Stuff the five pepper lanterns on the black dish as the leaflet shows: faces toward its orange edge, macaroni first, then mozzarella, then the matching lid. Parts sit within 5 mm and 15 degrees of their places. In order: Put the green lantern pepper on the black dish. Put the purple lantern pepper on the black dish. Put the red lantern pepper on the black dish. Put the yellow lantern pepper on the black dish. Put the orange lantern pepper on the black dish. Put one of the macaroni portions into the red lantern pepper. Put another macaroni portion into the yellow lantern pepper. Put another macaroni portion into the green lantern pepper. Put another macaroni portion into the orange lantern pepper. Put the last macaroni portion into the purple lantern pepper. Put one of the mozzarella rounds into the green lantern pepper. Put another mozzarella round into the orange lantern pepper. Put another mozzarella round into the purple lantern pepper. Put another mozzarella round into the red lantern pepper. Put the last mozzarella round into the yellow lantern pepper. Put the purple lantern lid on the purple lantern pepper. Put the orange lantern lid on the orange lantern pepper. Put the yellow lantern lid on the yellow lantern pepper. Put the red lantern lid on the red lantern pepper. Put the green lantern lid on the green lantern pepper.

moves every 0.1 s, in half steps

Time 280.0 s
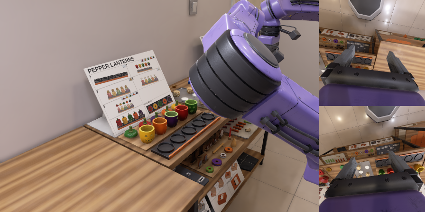C524 R593574478500600500437500422094e674529499 L547576406500600500437500422094e521528326

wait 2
L497500503502498501500
L492502508505494503500
L484504517509488504500
L477506524514482507500
L469506533518478508500
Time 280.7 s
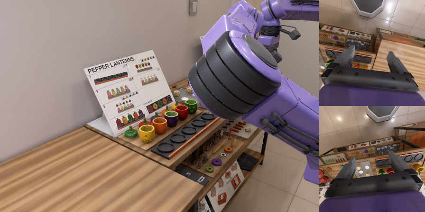C524 R593574479500600500437500422094e674529499 L545576408498600504441502419094e521529326

L463506540525472510500
L457504548530468511500
L452502556535462510500e498510490
L447500561539460509500e497510488
L443496566545456507500e497512486
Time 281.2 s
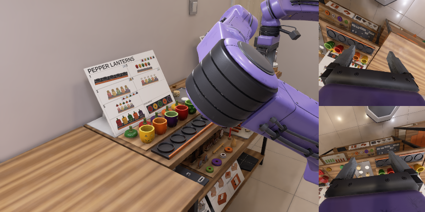C524 R593574478500600500437500422094e674529499 L536577417489597522459515410094e520531325

L437490570551454506500e494518485
L436484574558452502500e494520483
L437478576564450498500e492524484
L439470576568452493500e493524481
L443462575571454486500e493526481
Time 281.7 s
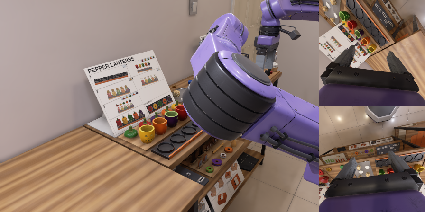C524 R593574478500600500437500422094e674529499 L524574431476583550489549414094e519534322

L448456573576460481500e495526479
L456450569578464474500e495528479
L467446564578472468500e495528479
L478444557579478461500e496528476
L490442550577488455500e496530476
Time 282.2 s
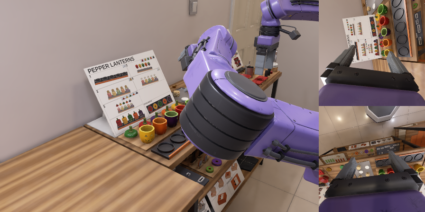C524 R593574479500600500437500422094e674529499 L516565445473554579519584449094e518539318

L504440540574498452500e498530476
L521434534573510453500e498530476
L543424524568528458500e500524477
L570414515563546472500e503514481
L598406502552562493500e506504484
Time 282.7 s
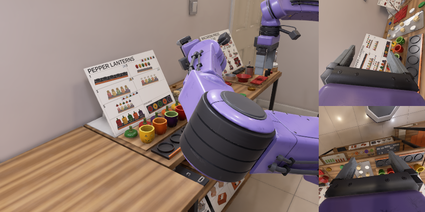C524 R593574479500600500437500422094e674529499 L520551452491517598544589489094e518544314

L620414486541574514500e511490485
L633434470529580532500e512484491
L635464453515582544500e513480493
L629502438500582549500e513478495
L611534424485578553500e513476495
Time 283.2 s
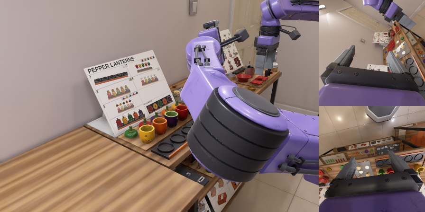C524 R593574479500600500437500422094e674529499 L544539447539501592522597489094e520541312

L589562413473572556500e515476494
L561586408463564559500e515476494
L531602403456556561500e514478497
L501608401448548563500e514478497
L474608397445538566500e514478497
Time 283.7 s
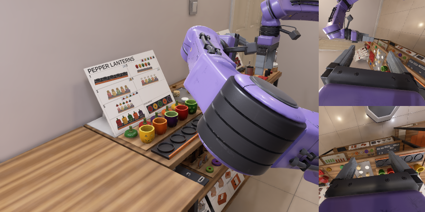C524 R593574478500600500437500422094e674529499 L556554429566540563476591467094e523537310

L449602397443528566500e516478496
L429590400445520566500e515480494
L414576404446512563500e514480497
L404562409448506563500e514482497
L400546414451502560500e514480497
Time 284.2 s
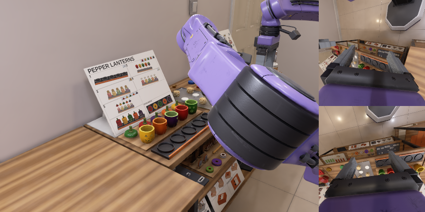C524 R593574478500600500437500422094e674529499 L543572410546583532438556445094e525534309

L401532420457498557500e512484497
L405518427461496551500e512486497
L413510435466496546500e510488498
L424504443471494540500e508490498
L434498453476494535500e508490498
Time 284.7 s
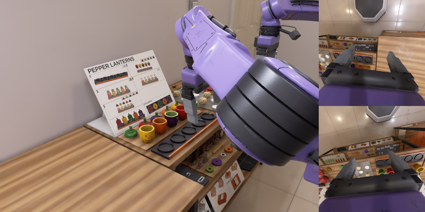C524 R593574478500600500437500422094e674529499 L525576396515598510427517434094e527532308

L447496462480496528500e506492499
L460494473485496522500
L475496482
hold
hold
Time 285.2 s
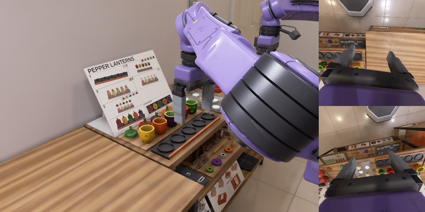C524 R593574479500600500437500422094e674529499 L517576390500600500427501431094e528531307

hold
hold
hold
R500496500 L500496500
R500484500e500484500 L500484500e498484500
R500466500e500466500 L500466500e498466500
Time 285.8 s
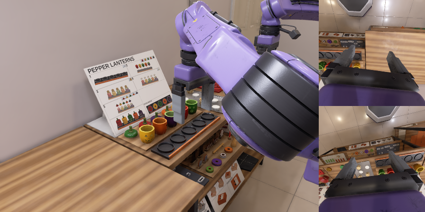C524 R593573479500600500437500422094e674529499 L517574390500600500427500431094e529531307

R500446500e500448500 L500446500e500448502
R502432500e501438496 L502432500e502438501
R502432500e501438496 L502430500e502438501
R500438500e500440498 L500438500e500440502
R500442500e500442500 L500442500e500442502
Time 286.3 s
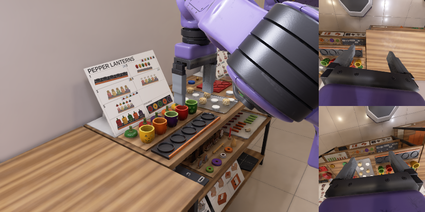C524 R593561479500600500437500422094e674518498 L517562390500600500427500431094e529520308

R500444500e498444500 L500446500e500442500
R500446500e500444500 L500446500e498444500
R500456500e499448504 L500456500e496448499
R500472498 L500472500
hold
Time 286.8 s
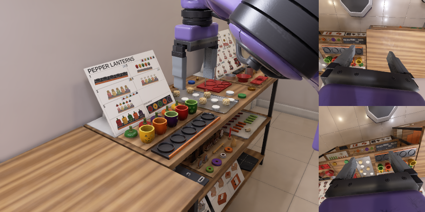C524 R593552478500600500437500422094e674507499 L517553390500600500427500431094e528509308

R500496500
hold
hold
hold
L502498500
B507500497
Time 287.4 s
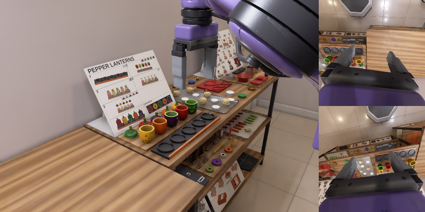C524 R593552478500600500437500422094e674507499 L517553390500600500427500431094e528509308

B521500492
B538500486
B551499482
B559499478
L494502508 B562499476
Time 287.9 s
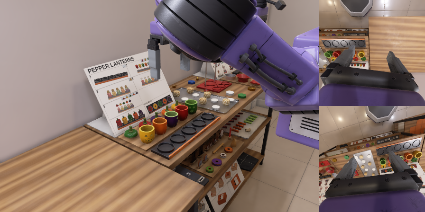C524 R582552495500600500433500426094e666507509 L501553411500600500424500435094e511509324

B559499478
B552499480
L505498495 B539499486
B523500492
B508500503
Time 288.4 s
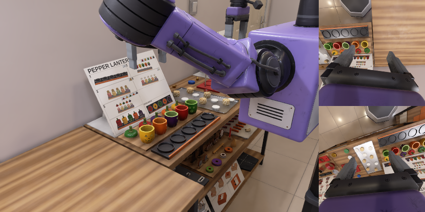C524 R572552511500600499429500429094e656507521 L487554431501600500420500440094e491509347

B500500519
B499500538
R499498496 B499500555
L494502500 B500500564
R490502502 B500500565
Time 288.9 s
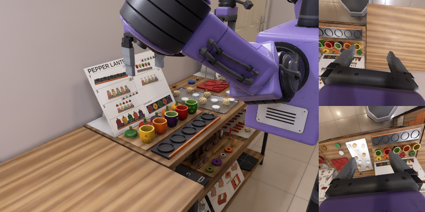C524 R557552504500600500441500419094e640507527 L486553412500600500431500428094e500509332

B500500558
B500500543
R506498499 B500500524
R505500503 L501498504
L498500509
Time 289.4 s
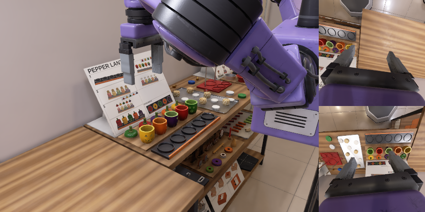C524 R548552499500600500450500414094e624507531 L487553399500600500439500421094e510509320

L500500506
hold
hold
hold
hold
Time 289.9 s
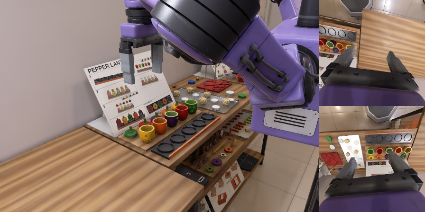C524 R548552499500600500450500414094e625507531 L487553400500600500439500421094e510508320

hold
R486500516500514500476
R469500533500530500500
R443506560500542500500
R425518579500548500500e454494499
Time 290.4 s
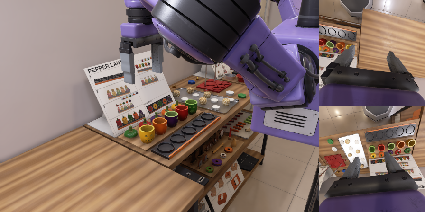C524 R543552504500600500437500422070e623505531 L487553400500600500439500421094e510508320

R417544587500548500500e446506506
R424574583500548500500e445518512
R445606559500548502500e458528515
R468630535502548501500e472536520
R487644516502548501500e480538520
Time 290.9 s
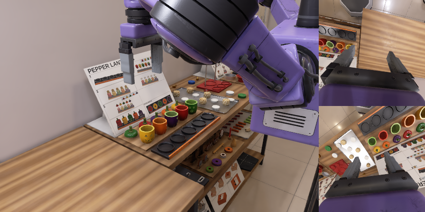C524 R531569517501600500415501447070e613508532 L486553400500600500439500421094e510509320

R497650505500548502500e483540521
R500650500500550502500e480540518
R500652500500550502500e475540517
R501650498500548502500e470540514
R501644498500546502500e466538511
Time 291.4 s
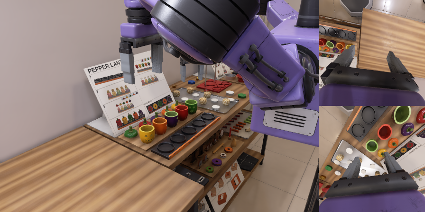C524 R530598518501600500403501477070e608516536 L486553400500600500439500421094e510509320

R501622498500542502500e469532508
R501596498500536502500e472526505
R502560500
R500530498500512502500
hold
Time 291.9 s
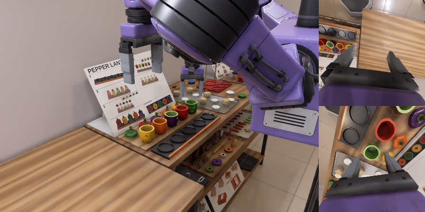C524 R530614518500600500400500496070e603521537 L486553400500600500439500421094e510508320

hold
hold
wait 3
R502518501
R502538501
R502556501500502500500
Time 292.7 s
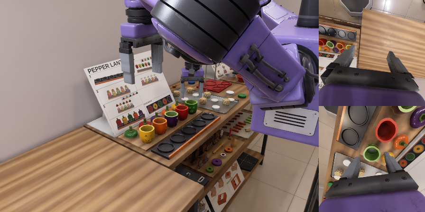C524 R531617518500600500400500497070e602521537 L487553400500600500439500421094e510508320

R500564502
R499558502e483528504
R500548500
R500534500
R500520500
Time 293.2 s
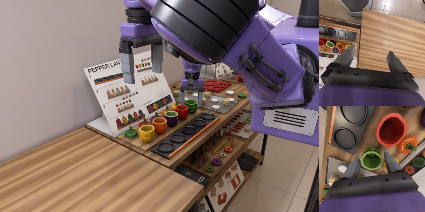C524 R530627518500600500400500497070e598526537 L486553400500600500439500421094e510508320

hold
hold
hold
R502500500500500500483
hold
hold
